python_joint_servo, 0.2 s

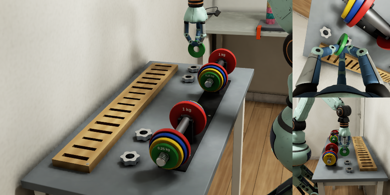R joints 40 26 90 8 57 -133, 395 -336 152, 0 1 -100, 1 100 1, 3, tips 0 -14 146, 6 5 143, -4 5 144. Torso joints 245. Base. Camera 0 1163 635, 35 -84 -42, -93 -36 -6
arm.servo_j([0.702, 0.449, 1.577, 0.131, 1.002, -2.324])
arm.gripper.move(0.003)
arm.move_thumb(0.000, -0.014, 0.146)
arm.move_index(0.006, 0.005, 0.143)
arm.move_middle(-0.004, 0.005, 0.144)
torso.move(0.245)
base.move(0.000, 0.000, 0.000)

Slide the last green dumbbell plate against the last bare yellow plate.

arm.servo_j([0.770, 0.465, 1.558, 0.135, 1.013, -2.393])
arm.gripper.move(0.027)
arm.move_thumb(0.001, 0.013, 0.128)
arm.move_index(-0.020, -0.011, 0.119)
arm.move_middle(0.024, -0.014, 0.118)
